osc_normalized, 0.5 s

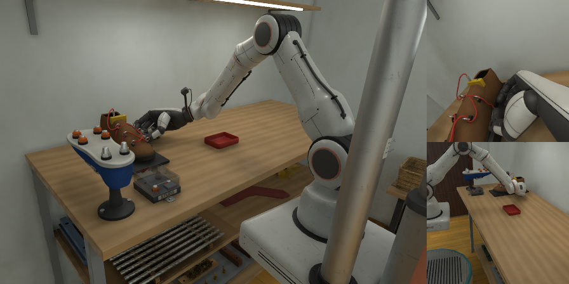R 723 229 43, -12 84 -53, 99 15 1, 6, tips 25 47 155, 25 87 157, 9 62 106, -14 57 94, -30 56 84. Base. Camera -253 597 445, 75 -55 -37, -58 -82 4

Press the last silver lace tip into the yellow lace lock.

[-0.002, 0.013, -0.010, -0.010, 0.001, -0.008, 0.91, 0.000, 0.000, 0.000, 0.000, 0.000, 0.000, 0.000, 0.000, 0.000, 0.000, 0.000, 0.000, 0.000, 0.000, 0.000, 0.000, 0.000, 0.000]
